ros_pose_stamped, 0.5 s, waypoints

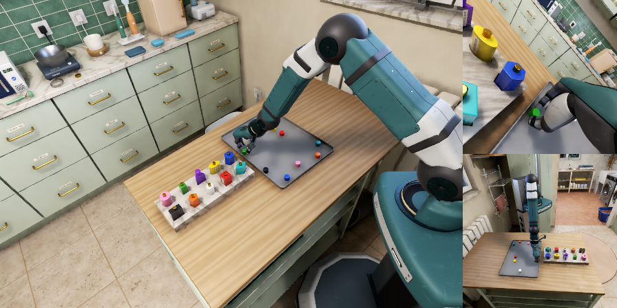R 489 -427 783, -2 -3 -100, 76 -65 0, 7, tips 15 30 125, 15 62 126, 7 43 74. Base. Camera 438 335 1550, 9 -69 -72, -100 -4 -9
pose: {position: {x: 0.4893, y: -0.4273, z: 0.7830}, orientation: {x: 0.908, y: 0.418, z: -0.017, w: 0.007}}
gripper: {position: 0.0075}
thumb: {thumb_x: 0.0148, thumb_y: 0.0301, thumb_z: 0.1247}
index: {index_x: 0.0152, index_y: 0.0620, index_z: 0.1259}
middle: {middle_x: 0.0066, middle_y: 0.0432, middle_z: 0.0741}
base: {forward: 0.0000, left: 0.0000, turn_left: 0.000}

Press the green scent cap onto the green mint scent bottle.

pose: {position: {x: 0.4957, y: -0.4213, z: 0.8162}, orientation: {x: 0.905, y: 0.426, z: -0.017, w: 0.008}}
gripper: {position: 0.0000}
thumb: {thumb_x: 0.0158, thumb_y: 0.0421, thumb_z: 0.1208}
index: {index_x: 0.0173, index_y: 0.0493, index_z: 0.1221}
middle: {middle_x: 0.0066, middle_y: 0.0432, middle_z: 0.0711}
base: {forward: 0.0001, left: 0.0000, turn_left: 0.000}
